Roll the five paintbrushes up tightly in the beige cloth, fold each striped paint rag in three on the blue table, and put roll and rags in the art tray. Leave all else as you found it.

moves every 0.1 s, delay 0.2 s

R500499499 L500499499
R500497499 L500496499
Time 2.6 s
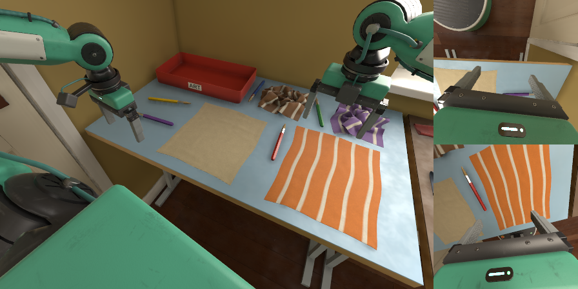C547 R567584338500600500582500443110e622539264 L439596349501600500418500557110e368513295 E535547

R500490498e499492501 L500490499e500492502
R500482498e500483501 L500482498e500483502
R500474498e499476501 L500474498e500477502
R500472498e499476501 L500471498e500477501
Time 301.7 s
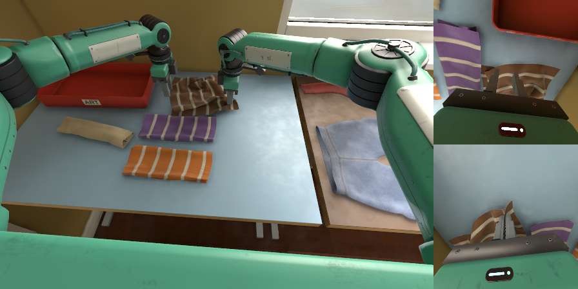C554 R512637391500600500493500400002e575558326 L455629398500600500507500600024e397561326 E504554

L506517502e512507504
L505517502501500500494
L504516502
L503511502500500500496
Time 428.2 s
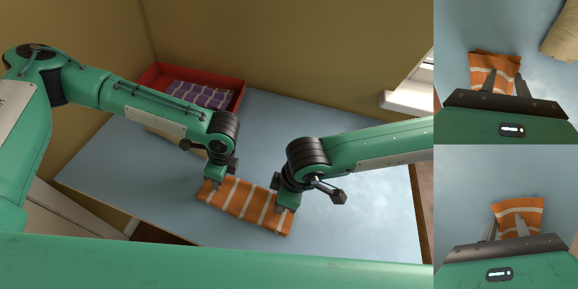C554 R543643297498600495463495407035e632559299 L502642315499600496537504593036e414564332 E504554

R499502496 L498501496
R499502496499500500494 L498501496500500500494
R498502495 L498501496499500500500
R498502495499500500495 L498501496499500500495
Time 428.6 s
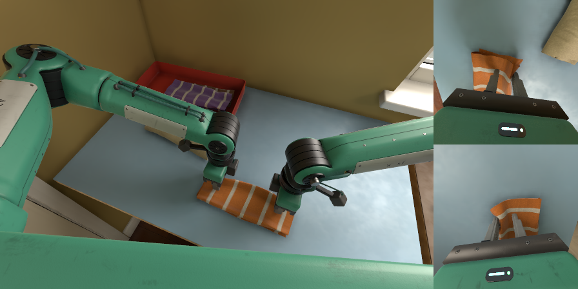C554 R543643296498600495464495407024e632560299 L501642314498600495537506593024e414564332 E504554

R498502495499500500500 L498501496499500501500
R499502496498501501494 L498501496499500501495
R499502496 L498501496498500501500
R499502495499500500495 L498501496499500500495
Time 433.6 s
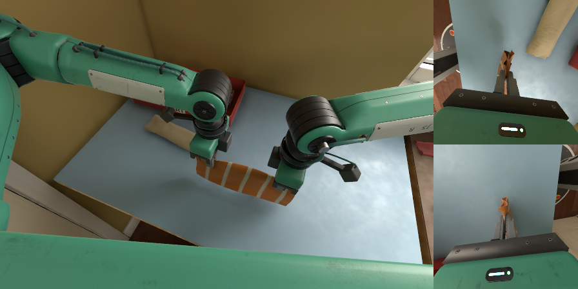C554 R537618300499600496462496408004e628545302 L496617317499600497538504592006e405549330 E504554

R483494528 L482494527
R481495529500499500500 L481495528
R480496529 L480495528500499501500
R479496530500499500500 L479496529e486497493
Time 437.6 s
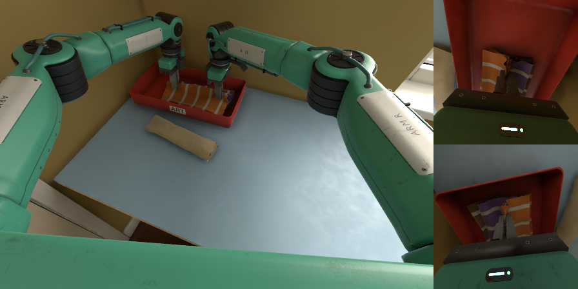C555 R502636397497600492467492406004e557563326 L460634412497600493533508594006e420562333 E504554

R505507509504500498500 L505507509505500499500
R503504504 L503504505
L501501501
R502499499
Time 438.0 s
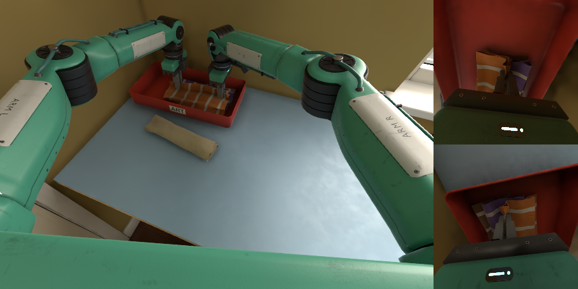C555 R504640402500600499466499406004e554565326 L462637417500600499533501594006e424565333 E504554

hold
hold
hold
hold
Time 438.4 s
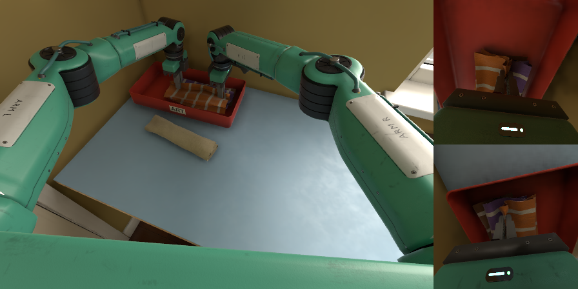C555 R505640403500600499466500406004e553565325 L462638418499600500534500594006e424565333 E504554

R502499497 L501498498500500499500
L502498498
hold
hold
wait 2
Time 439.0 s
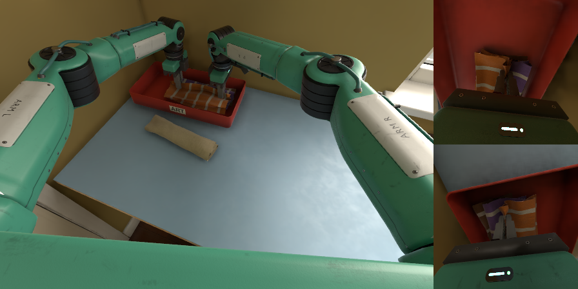C555 R505640402500600499466500406004e554565326 L462638418500600500534500594006e424566333 E504554

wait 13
R503499502502500500510 L502499502502500500505
R504498505503500499515 L503499505503500499513
R504498505503500499500 L504498505503500499500
R502498503503499499508 L502498503502500499508
R502499503503500499500 L502498503503500499500
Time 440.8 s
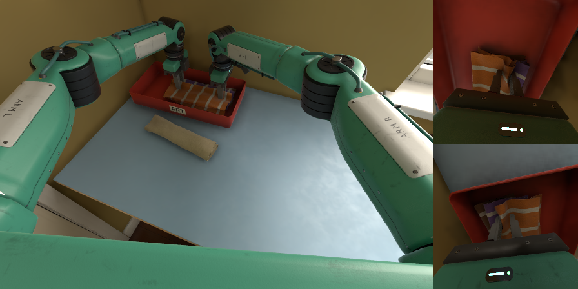C555 R506640404501600501466502406019e554565326 L463638419501600502534498594019e425566333 E504554

R502498503503500499508 L502498503503500499507
R502498502503500499500 L502498503503500499500
R503498502503500499507 L502498502503500499508
R503498502503500499500 L502498502503500499500
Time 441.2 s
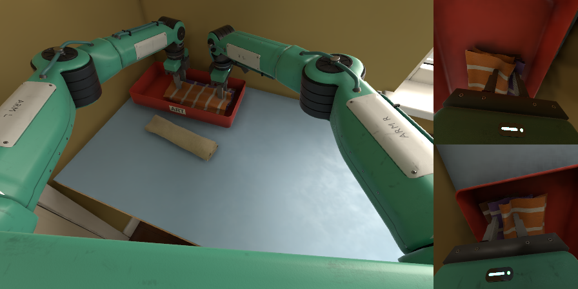C555 R506640406502600505467506406035e554565326 L463638421502600505534494594034e425566333 E504554

R502497502502500499500 L502497502503500499500
R502495501 L501495501501500500500
R501492500 L501493500
R502490499499500501500 L501491499499500500500
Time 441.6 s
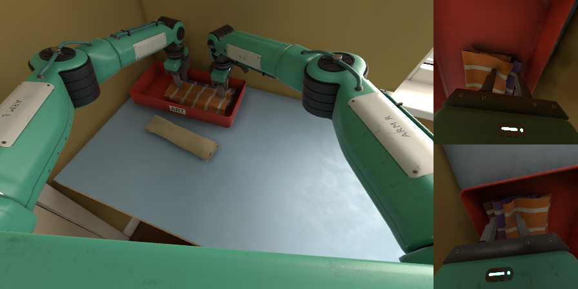C555 R507639407504600509467510406042e554564326 L464637423504600509533490594042e424566333 E504554

R502490498498500501503 L501491498498500501503
R501491498 L501491498
R500491498499500501500 L501491498498500501500
R500488495497500501500 L499489495497500501500
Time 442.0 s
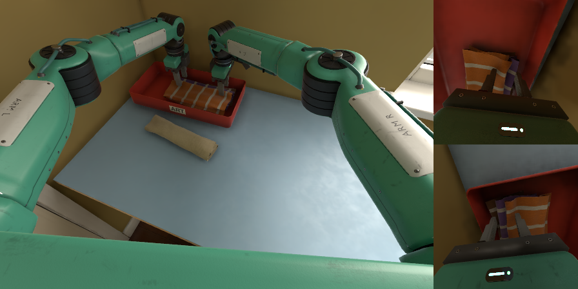C555 R507636408503600508467508406043e554563326 L464635423503600508534492594045e426565334 E504554

R499486492496500502500 L499487492496500501500
R496485490496500502500 L499485489496500502500
R497486491496500502500 L499485490496500502500
R498490494 L499490493
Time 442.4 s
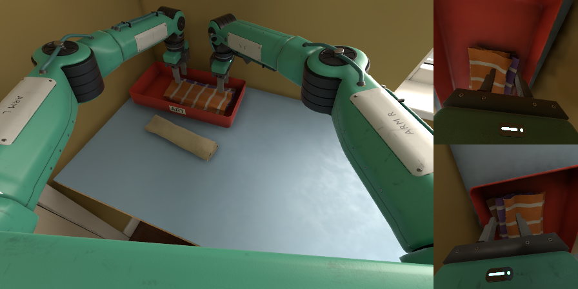C555 R506632407502600504467504406045e553561326 L464631422502600503534496594045e427563334 E504554

hold
L500499498
hold
R500500497 L501499497
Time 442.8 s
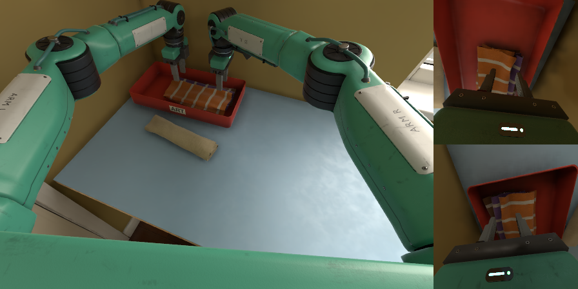C555 R505628405500600500467500406045e554559326 L463627420500600500534500594045e426561334 E504554

R498505493 L499504493e498501500
R495510488 L497510488
R492513486 L496512486
R492512487 L497512487
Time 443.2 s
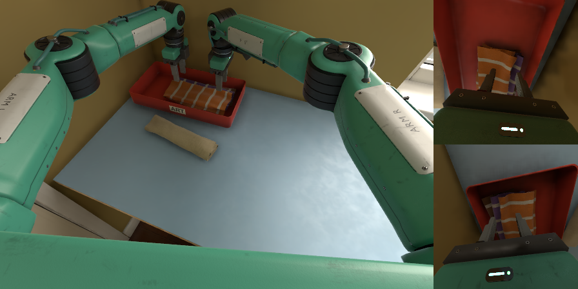C555 R504630404500600500467500406045e555560326 L463628418500600500534500594045e423560334 E504554

R496511491 L498511491
R499509496 L499509496
R501509499 L501507499
R501509500500500500503 L502507500500500500503
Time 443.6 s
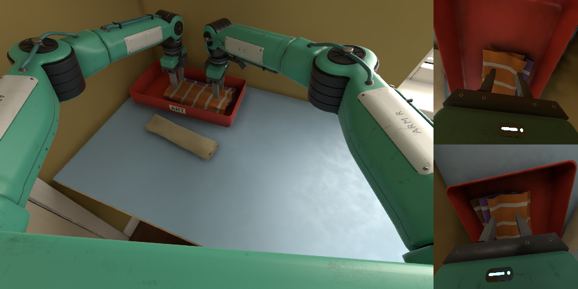C555 R502635400500600500467500406045e557562326 L462633414500600500534500594045e419562333 E504554

R501509499 L501507499500500500503
R501508499500500500503 L501507499
R502506500 L501505500
R502503501500500500503 L502503501500500500506
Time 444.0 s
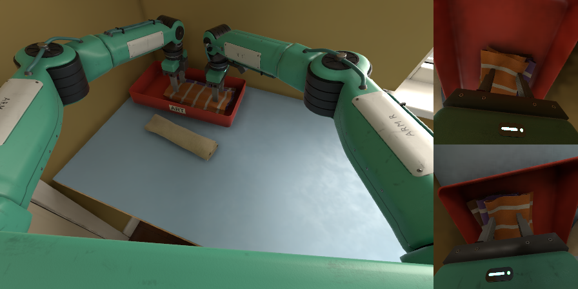C555 R502639400500600500467500406051e555564326 L462636415500600500534500594048e420564333 E504554

R502502501 L501502502
R502502501 L501502501
hold
R501499499 L501498499
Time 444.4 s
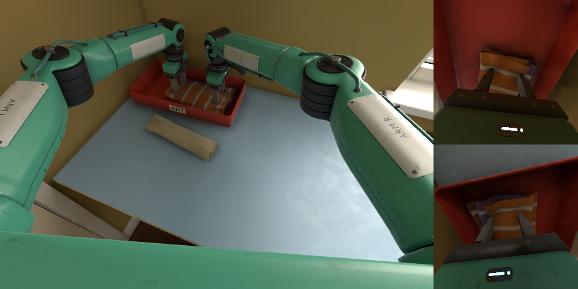C555 R502641401500600500467500406054e553566325 L462638416500600499534500594054e422566333 E504554

R501492499 L501492499
R501484499 L501485499
R501480498 L500481499
R501479497 L500481498
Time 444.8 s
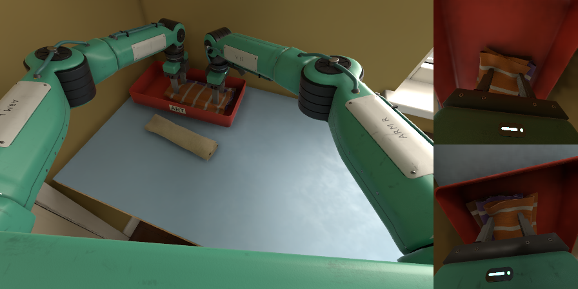C555 R502640401500600500467500406054e553565325 L463638416500600500534500594054e422565333 E504554

R500479496 L500480496e500488501
R499479494500501500503 L499479494500500500503e496488500
R499479493 L498478493500501500500e494489499
R499478493500501500500 L498479493
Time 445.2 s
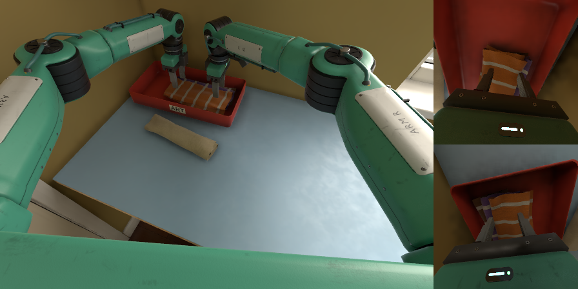C555 R502631401500600500467500406055e556559326 L462629416500600500534500594055e419559333 E504554

R499479493 L499479493500501501500
R499481493500501500500 L499481494
R500487495 L499486496
hold
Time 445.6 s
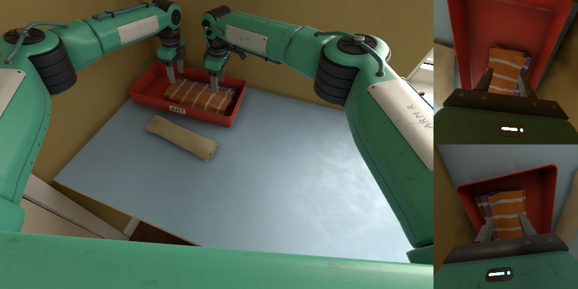C555 R501624399500600500465500406057e559556326 L462623413500600500535500594057e416556332 E504554

hold
hold
hold
B500499500
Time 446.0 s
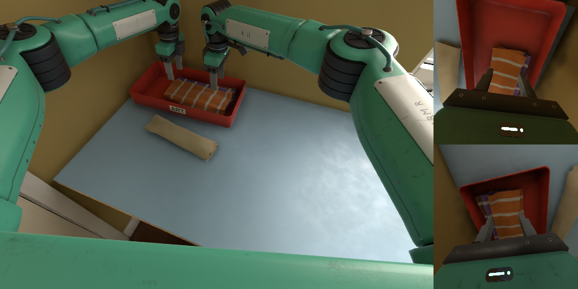C555 R501621398500600500465500406057e560554326 L461619413500600500535500594057e415555332 E504554

B496491504
B490478510
B483464515
B481458517
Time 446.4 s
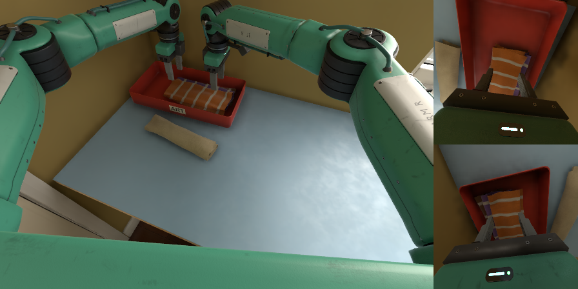C555 R501621398501600500465500406057e560554326 L462620413500600499535501594057e415555332 E504554

B482461516
B488473511
L496503502500500499500 B494488505
hold
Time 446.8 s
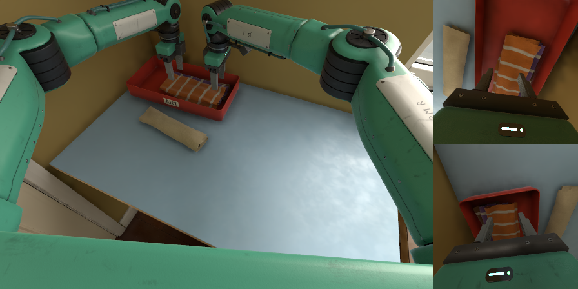C554 R501620398500600500465500406057e559554327 L461619413499600500535500594057e414555333 E504554

L497501500
hold
hold
hold
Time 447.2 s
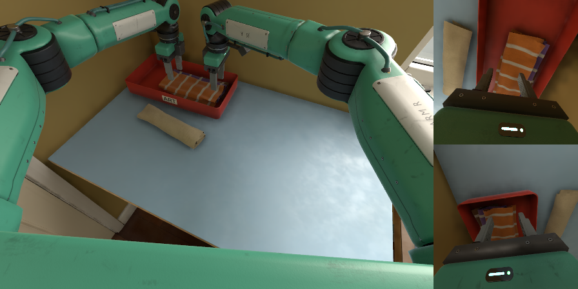C555 R501622398501600500465500406057e560554326 L461620413500600500535500594057e415555332 E504554

hold
hold
hold
hold
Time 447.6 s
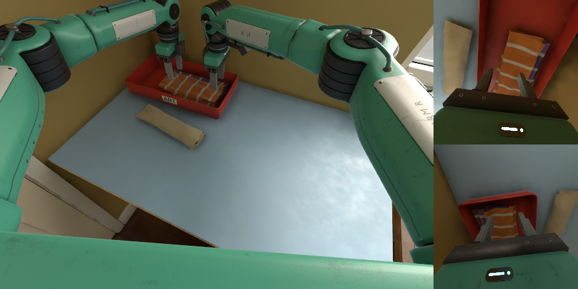C555 R501621398500600500465500406057e560554326 L461619413500600500535500594057e414555332 E504554

hold
R499498494501501502500 L499498495500501500500
R496498490502502504505 L497498490500502500504
R494497486502503504500 L495498487500502499500
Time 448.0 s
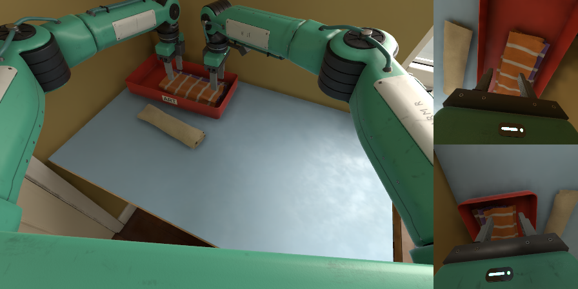C555 R501621398500600500465500406057e560554326 L461620413500600500535500594057e414555332 E504554

R493497484502503504504 L495498486500502499505
R492498482502503505500 L494498485500502500500
R492498481502503505504 L494498484500503500505
R491498480502503505500 L494497482499503500500
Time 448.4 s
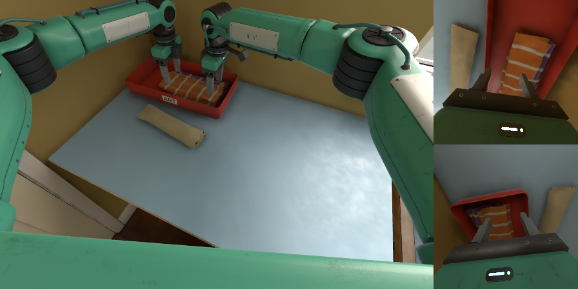C555 R498620393495600503461501408066e567553326 L459619408501600500538500592065e408554330 E504554

R489498479502503504504 L493497481499502499504
R488498478502503504500 L492497480500502499500
R487498478502503504504e504501501 L491498479500502499504e482497492
R486499478502503505500e507500499 L491498478499503500500
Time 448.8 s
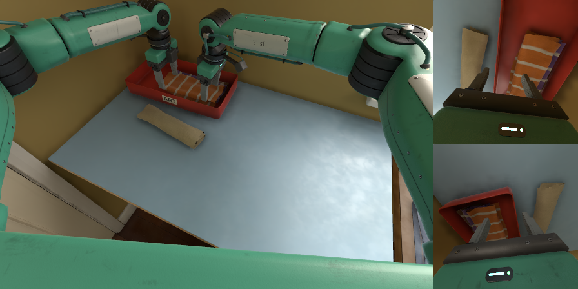C555 R494620385488599507457501410074e573552326 L456619401502600499541500591074e400554327 E504554

R486500478502503505504e507503499 L491498479499503500504
R486500479502503505500e503502500 L492500479
R484503479502502505505e501503500 L492503479500502499504
R484505481502502504500e500506500 L492504480499503499500
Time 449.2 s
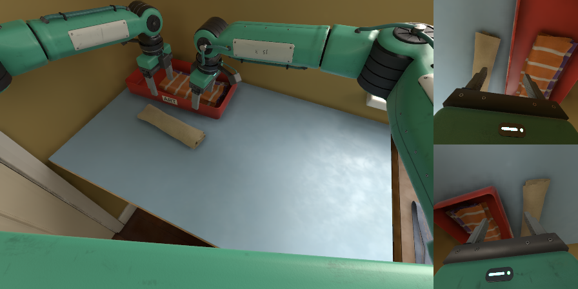C554 R488620376482598511453501412082e577552325 L452619393502600499545500589082e391552323 E504554

R484505483502503504500e497507501 L492503482
R484508484502503505500e497508501 L494507483500502500500e488507492
R485510486502503505500 L494510485500503500500e490511494
R486510488502502504500 L495512487499503499500e493509495
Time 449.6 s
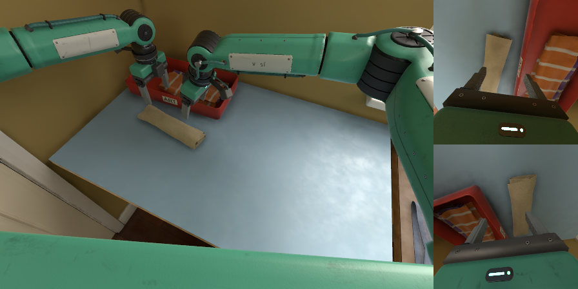C554 R481623369477596514449501414087e578553326 L449621385503600498547500588086e384553319 E504554

R486509490501502503500 L495511490499502499503
R487510491 L496511490500502500500
R489510492 L497510491500502500500
R491509493 L498510492500502500500
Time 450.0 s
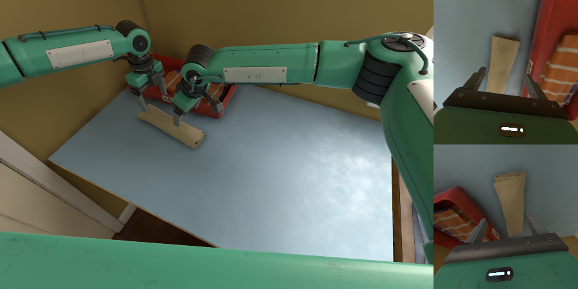C554 R474626364472595517446500416087e576555326 L447626380504600498551500586089e380555316 E504554

R492508494 L499509494500503499500
L499504496
hold
L501499499
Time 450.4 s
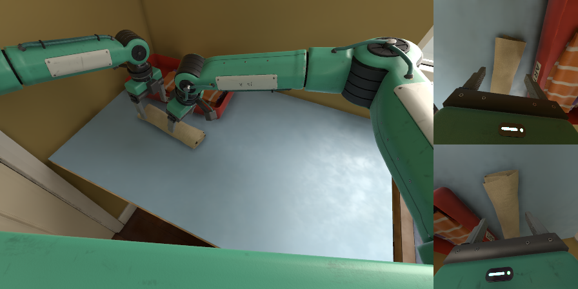C554 R470631362473595517446500416087e572557326 L445630378505600498554500584089e378557315 E504554

hold
R500499499 L501499499
hold
hold
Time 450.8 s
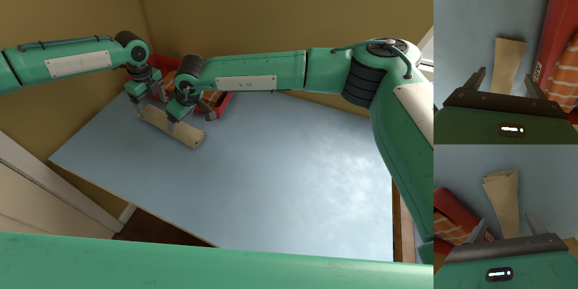C554 R470630362472595517446500416087e572558326 L445630378505600498554500584089e377557315 E504554

R500499499
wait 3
R501505499 L501505499
R501511499 L501511499
R500514499501501500500 L501514499
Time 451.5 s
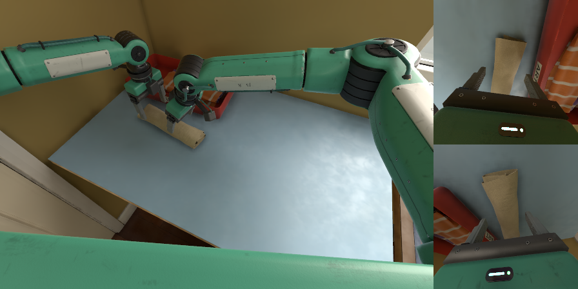C554 R470631362472595517446500416087e572558326 L445630378505600498554500584089e377557315 E504554

R500514499 L501513499500501500500
R501514499 L501513499
R501513499 L500513499500501500497
R501510499 L501511499
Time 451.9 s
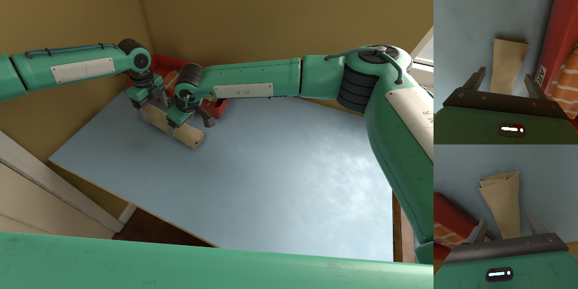C554 R470637362473595518445500416087e571561326 L445636378505600497555500584089e378560315 E504554

R500507499 L501507499
R501506499 L501505499
R501505499 L500505499
R501503499
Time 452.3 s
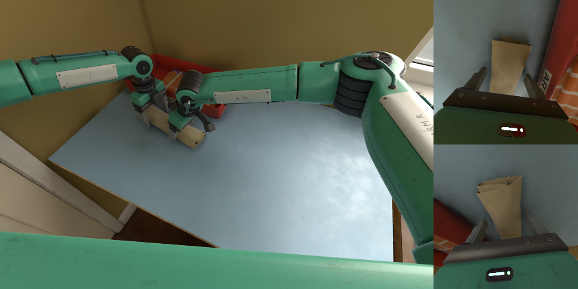C554 R470641362473595518445500416087e570564326 L445641378505600497555500584086e379562315 E504554

hold
hold
hold
L501499499
hold
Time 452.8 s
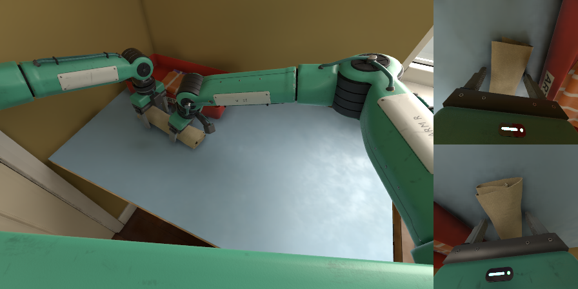C554 R470643362473595518445500416087e570565326 L445642378505600497555500584086e379563315 E504554

R502498499 L502499499
hold
L501499499
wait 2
R501499499500500500494 L501499499500500501494
hold
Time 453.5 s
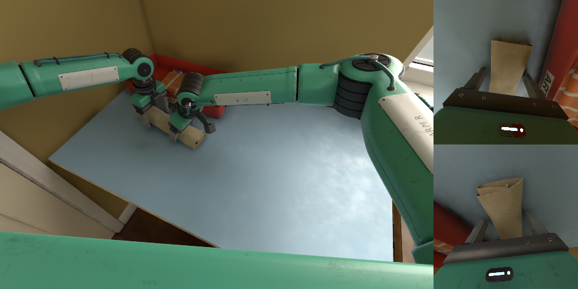C554 R470642362473595518445500416087e570564326 L446642378505600497555500584086e379563315 E504554

R501499499500501500494 L501498499500500500494
hold
R500499499500500500494 L500499499500500500494
Le503499502
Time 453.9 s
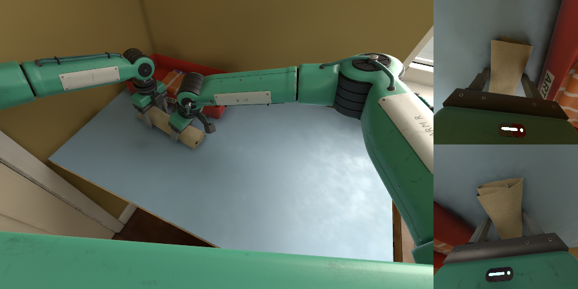C554 R470642362473595518445500416075e570564326 L446642378504600497555500584074e379563315 E504554

R501499499500500500494 L501499499500500500494
hold
R501500499500500500494 L501499499500500500494
hold
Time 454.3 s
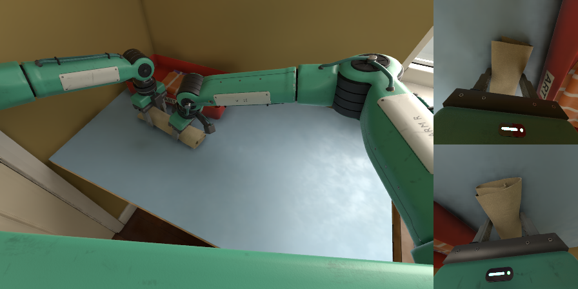C554 R470643362473595518445500416063e570565326 L446643378504600497555500584062e379563315 E504554

R501499499500500500494 L500499499500500500494
hold
R502499501500500500494 L501499500501500500494
hold
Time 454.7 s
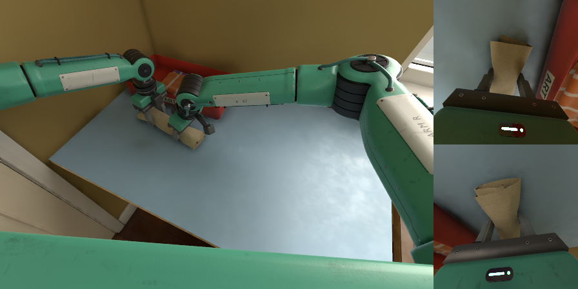C554 R470643362473595518445500416052e570565326 L446643378505600497555500584051e379563316 E504554

R500499499500500501494 L501499499500500500494
hold
R502499500501500500494 L501499499500500500494
R501500500500500500494
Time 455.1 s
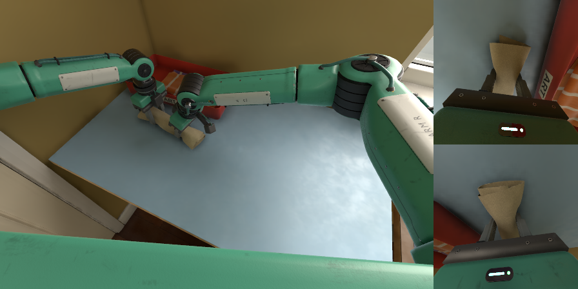C554 R470643362472595517445499416041e570565326 L445643378505600497555500584039e379563316 E504554

R501499499500500500494 L501499499500500501494
hold
R500500499500500500494 L500499499500500500494
R500500499 L500499499
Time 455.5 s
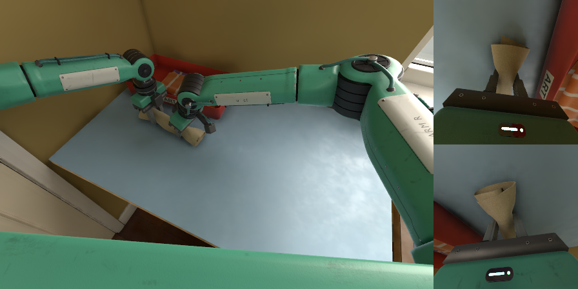C554 R470643362473595518445500416032e570565326 L446643378504600497555500583030e380563316 E504554

L500500498500500500494
R499500495500500500494
hold
R498501497500500500504
